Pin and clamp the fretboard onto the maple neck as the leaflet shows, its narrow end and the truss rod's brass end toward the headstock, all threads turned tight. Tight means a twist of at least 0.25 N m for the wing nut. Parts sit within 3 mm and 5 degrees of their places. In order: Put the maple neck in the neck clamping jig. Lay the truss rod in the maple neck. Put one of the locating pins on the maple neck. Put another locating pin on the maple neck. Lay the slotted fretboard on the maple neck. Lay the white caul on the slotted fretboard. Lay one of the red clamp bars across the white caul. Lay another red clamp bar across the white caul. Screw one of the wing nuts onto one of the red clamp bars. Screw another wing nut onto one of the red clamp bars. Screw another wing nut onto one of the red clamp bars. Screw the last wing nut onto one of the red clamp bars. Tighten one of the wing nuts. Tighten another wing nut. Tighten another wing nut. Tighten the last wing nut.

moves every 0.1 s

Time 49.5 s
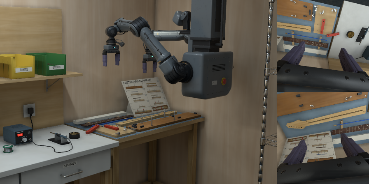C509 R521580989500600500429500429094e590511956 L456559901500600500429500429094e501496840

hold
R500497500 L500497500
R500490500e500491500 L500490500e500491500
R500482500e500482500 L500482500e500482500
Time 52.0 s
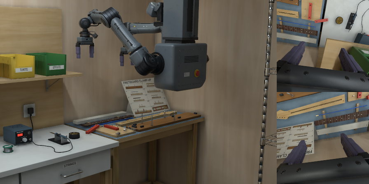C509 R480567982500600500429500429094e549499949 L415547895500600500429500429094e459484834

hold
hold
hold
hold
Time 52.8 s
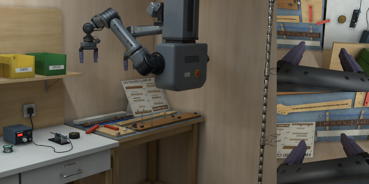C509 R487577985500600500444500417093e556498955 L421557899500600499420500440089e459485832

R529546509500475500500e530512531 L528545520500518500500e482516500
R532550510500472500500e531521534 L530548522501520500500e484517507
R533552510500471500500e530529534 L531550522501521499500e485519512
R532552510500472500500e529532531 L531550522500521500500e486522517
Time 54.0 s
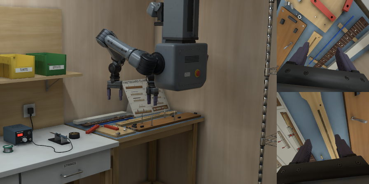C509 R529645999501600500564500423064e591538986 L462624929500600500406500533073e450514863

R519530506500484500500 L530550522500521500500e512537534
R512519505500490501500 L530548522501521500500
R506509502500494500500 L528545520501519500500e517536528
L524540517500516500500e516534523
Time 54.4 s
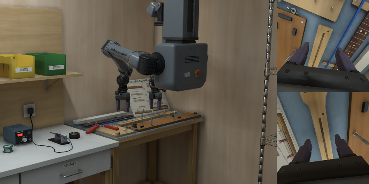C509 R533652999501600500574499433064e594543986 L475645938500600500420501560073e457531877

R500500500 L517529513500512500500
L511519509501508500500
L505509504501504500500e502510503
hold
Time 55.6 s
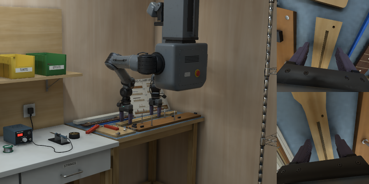C509 R533665999500600500573500432064e592552986 L479665942500600500427500568073e462551884

R500508500 L499508500
R500503500
L500500501
R500500500500500500460 L500500501500500500460
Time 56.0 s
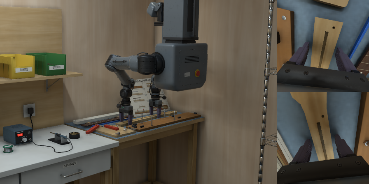C509 R533667999500600500573500432064e591553986 L479666942500600500427500568073e462554883

R500500500500500500460 L500500500500500500460
R500500500500500500460 L500500500500500500460
R500500500500500500460
R500500500500500500460
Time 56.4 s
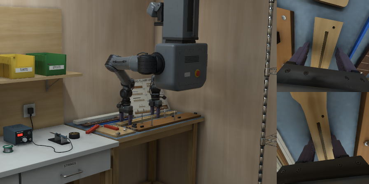C509 R533667999500600500573500432045e591553986 L479666942500600500427500568073e462554883

R500500500500500500490
R500500500500500500490
R500500500500500500490
L500500500500500500460
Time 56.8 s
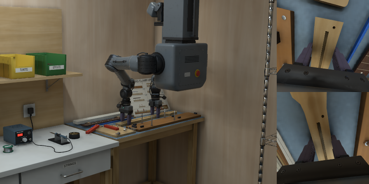C509 R533667999500600500573500432045e591553986 L479666942500600500427500568054e462554883

L500500500500500500490
L500500500500500500490
L500500500500500500490
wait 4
R500492500 L500492500
R500484500 L500483500
R500474501 L499475501
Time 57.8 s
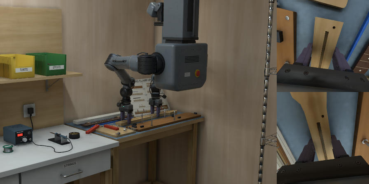C509 R533663999500600500573500432045e593551986 L479663942499600500427500568054e461552883

R500469500 L500470500
R501466499 L501467500
R504465498 L503467498
R513468491500501500500 L511469493500501499500e495478494
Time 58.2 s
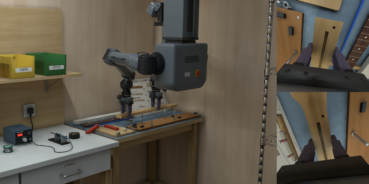C509 R534649999500600500573500432045e598544987 L480649941500600500427500569054e458543880

R525472483500502500500 L521473487e496478494
R535480477500502500500 L531481482500502500500
R539488475500502500500e543496493 L534489479500502500500
R536496476e537499492 L533496479
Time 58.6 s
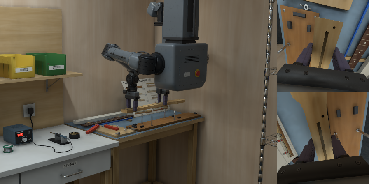C509 R546640992500600501571501430045e615541985 L490640935500600501429499570054e457536879

R530501481 L529501482
R522502486499500500500 L522503486
R515501491 L515502491
R507500496 L507501496
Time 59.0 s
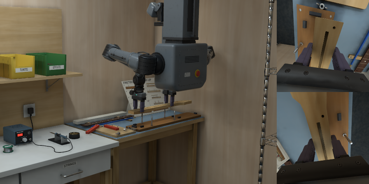C509 R558641984500600501570501429045e626542982 L502641928500600500429500571054e458537880

hold
hold
R505502495 L505503495
R510506489 L510507489
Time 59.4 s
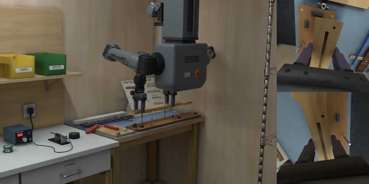C509 R560641983500600500570500429045e627543982 L504641927500600500429500571054e458538880

R514514485 L513515486
R512521487 L513522487e504513505
R508526492 L508527492e506516506
R503527497 L503528498e504517505
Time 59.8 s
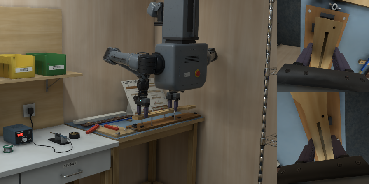C509 R565651978500600500570500429045e630547981 L509650922500600500429500571054e459543881

R500522500e496511502 L500523500e503515504
R499516500 L500517500e503511503
R500508500 L500509500
L500502501
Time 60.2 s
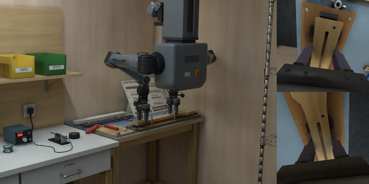C509 R565658978500600500570500429045e628550982 L509658921500600500429500571054e460548883

hold
R500499500 L500500500
hold
R500501500 L500502500
R500503499 L501503500
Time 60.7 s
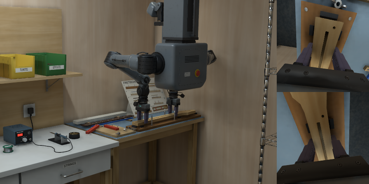C509 R565659978500600500570500429045e628550982 L509659922500600500429500571054e461549883

R500503499 L501504500
R500503500 L500504501
R499503500 L500504501
R499503500 L500504500
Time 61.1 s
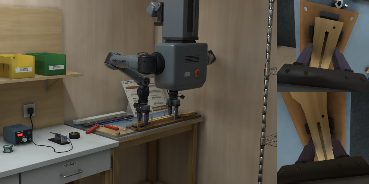C509 R565661978500600500570500429045e627551982 L509661921500600500429500571054e461550883

R500503500 L500504500
R500503500 L500504501
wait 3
L500500500500500500500
hold
hold
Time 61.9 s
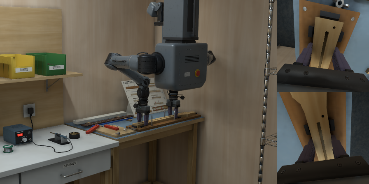C509 R565662978500600500570500429045e626551982 L509662921500600500429500571054e461551883

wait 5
R500501500500500500515 L500500500500500500515
hold
hold
hold
hold
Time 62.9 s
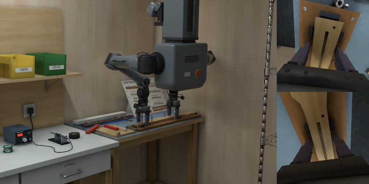C509 R565662978500600500570500429060e626552982 L509662921500600500429500571069e461551883

hold
R500498500 L500498500
R500489500 L500491500
R499480498500500500466 L498483501500500500460
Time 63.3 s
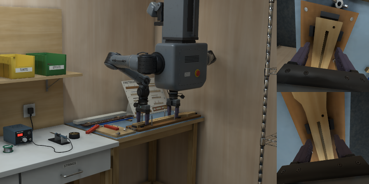C509 R565659978500600500570500429060e627551982 L509659921500600500429500571069e461550883

R494473489 L489476501500500500460
R486471480 L477475500500500500460
R471480474 L461484500
R458491475e452493514 L451495499500500500462e477489478
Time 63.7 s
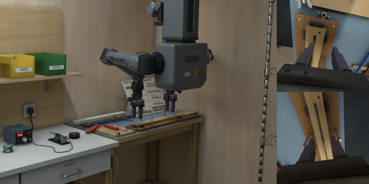C509 R559649970500600501570501429042e623548983 L499651922500600500429500571050e454543877

R449497485e442495511 L445500499e477492477
R445499497e442497508 L445500500e479494477
R443500503e443498503 L445501500e482496479
R442501505e446500499 L446501500e486495482
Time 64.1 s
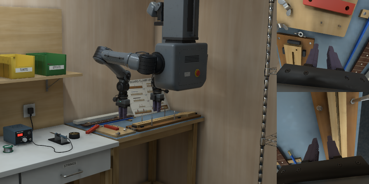C509 R535649966500600500570500429026e597546987 L475651921500600500429500571026e445540867

R443502508e449502497 L446500500
R445503511499500501500e453502493 L446500500
R446504516 L446500499499500501500
R448505519 L447500499e492507489
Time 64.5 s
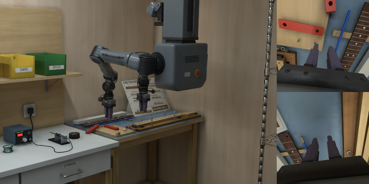C509 R507650972500600499570499429026e575548983 L448651920499600499430500571026e441539860

R452505519 L451500500e491511488
R458505518 L458501499
R470504514 L470500501e496507495
R481502509 L481501500e496508496
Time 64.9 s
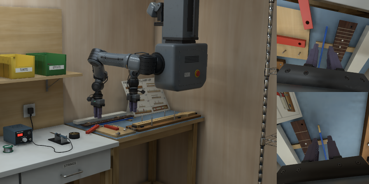C509 R490652979500600499570499429026e558551976 L431651920500600499429500571026e438543857

R491501504 L491501499e499507498
Le499502499
hold
hold
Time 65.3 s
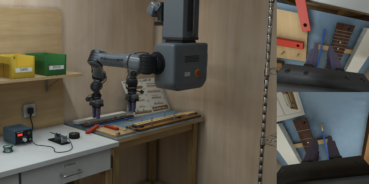C509 R489652979499600499570500429026e556551975 L430651920499600499430500571026e438545856

R501507500 L501507500
R501515499 L501515499
R501521498 L501521498
R500522498 L500522498
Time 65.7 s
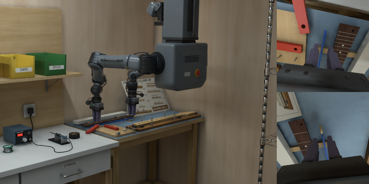C509 R489659979499600499570500429026e555554974 L430658919499600499430500571026e438549857

R500519499 L500519499
R499514499 L500514499
R500508500 L499507500
hold
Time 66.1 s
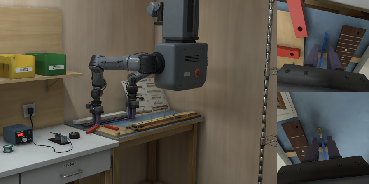C509 R489665978499600499570500429026e554558973 L430664919499600499429500571026e439553858

L500500501
R499499500500500500474 L500500500500500500474
L500500500
R500500500
